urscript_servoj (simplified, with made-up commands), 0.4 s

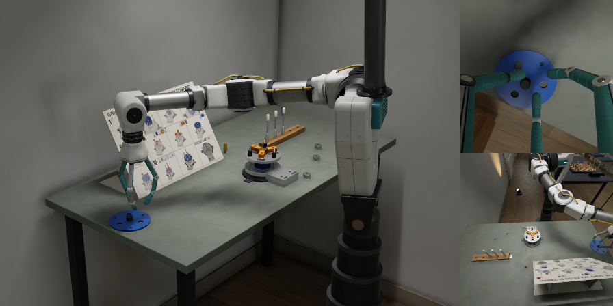R joints 83 7 -76 50 -107 93 60, 666 44 55, -2 0 -100, -94 33 1, 38, tips 0 -25 199, 22 13 200, -22 13 200. Torso joints 305. Base. Camera -204 1749 1043, 29 -87 -40, -95 -32 1
servoj([1.4429, 0.1143, -1.3186, 0.8655, -1.8650, 1.6216, 1.0548])
rq_move(200)
set_thumb([0.000, -0.025, 0.199])
set_index([0.022, 0.013, 0.200])
set_middle([-0.022, 0.013, 0.200])
set_torso([0.305])
set_base([0.000, 0.000, 0.0000])

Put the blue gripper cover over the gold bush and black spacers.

servoj([1.4425, 0.0235, -1.3234, 0.7182, -1.8854, 1.5728, 1.0044])
set_thumb([0.000, -0.025, 0.200])
